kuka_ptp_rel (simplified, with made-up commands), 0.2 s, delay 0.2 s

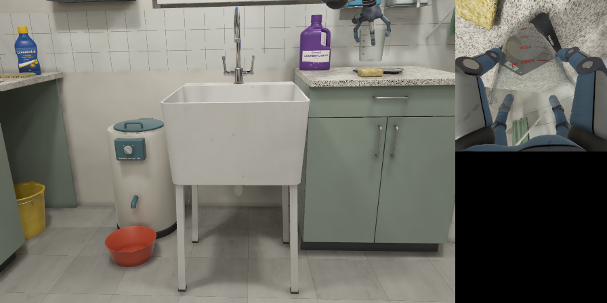R joints 59 59 54 -5 -89 -21, 355 -571 1074, 22 -36 -91, 80 -47 38, 118, tips 0 -69 147, 66 -2 147, 1 65 147, -60 -2 147. Torso joints 602. Base. Camera -1254 519 1097, 93 -22 -30, -24 -97 -2

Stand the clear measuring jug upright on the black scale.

PTP_REL {A1 -0.01, A2 -0.33, A3 0.55, A4 0.15, A5 -0.30, A6 -0.14}
GRIP(103.0)
SET_base({forward 21.5, left -21.6, turn_left -0.01})
